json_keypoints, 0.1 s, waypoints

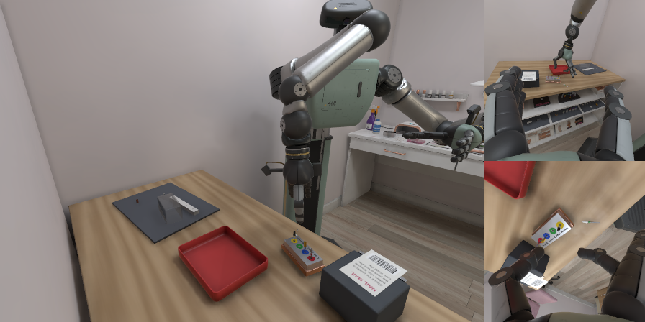R 489 -359 111, 17 4 -99, -87 47 -13, 51, tips 0 -41 140, 23 103 129, 0 27 131, -23 102 129. L 479 51 267, 0 -100 -7, -100 -1 5, 126, tips 0 76 145, 23 -74 147, 0 -74 147, -23 -74 147. Base. Camera 988 -640 453, -92 23 -33, 25 97 -1
{"right": {"points": [469.4, -362.9, 229.4, 520.1, -375.4, 115.7, 458.5, -342.0, 106.5], "thumb": [0.0, -41.3, 140.3], "index": [23.0, 102.8, 129.1], "middle": [0.0, 27.1, 131.0], "ring": [-23.0, 102.5, 129.1]}, "left": {"points": [478.3, 170.4, 275.2, 405.9, 50.1, 270.9, 551.7, 51.3, 263.0], "thumb": [0.0, 75.7, 144.9], "index": [23.0, -74.1, 146.5], "middle": [0.0, -74.1, 146.5], "ring": [-23.0, -74.1, 146.5]}, "base": [0.0, 0.0, 0.000]}

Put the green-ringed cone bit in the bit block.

{"right": {"points": [463.6, -358.7, 228.9, 504.1, -359.5, 113.0, 453.1, -349.9, 106.9], "thumb": [0.0, -29.0, 129.4], "index": [23.0, 102.7, 129.0], "middle": [0.0, 19.9, 130.2], "ring": [-23.0, 102.6, 129.0]}, "left": {"points": [478.3, 170.4, 274.9, 405.9, 50.1, 270.5, 551.8, 51.3, 262.6]}, "base": [-0.1, -0.2, 0.000]}
